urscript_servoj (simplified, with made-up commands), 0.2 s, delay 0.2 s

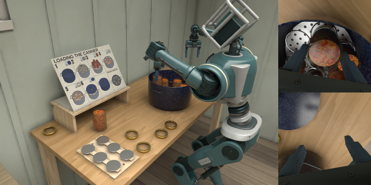R joints 116 69 -102 95 -80 102 -105, 440 -401 249, -1 0 -100, -75 -66 1, 80. L joints 110 4 -112 74 115 -78 92, 497 -17 180, 0 1 -100, 49 -87 -1, 66. Torso joints 307. Base. Camera -298 1151 765, 56 -69 -45, -77 -64 1
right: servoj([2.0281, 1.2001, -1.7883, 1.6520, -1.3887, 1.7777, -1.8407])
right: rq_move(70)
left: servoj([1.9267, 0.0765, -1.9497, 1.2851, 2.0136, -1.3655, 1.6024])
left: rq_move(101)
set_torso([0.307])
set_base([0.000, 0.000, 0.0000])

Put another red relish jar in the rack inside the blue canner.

left: servoj([1.9091, 0.0854, -1.9584, 1.3001, 1.9968, -1.3466, 1.6084])
left: rq_move(125)
set_base([0.000, 0.000, 0.0002])
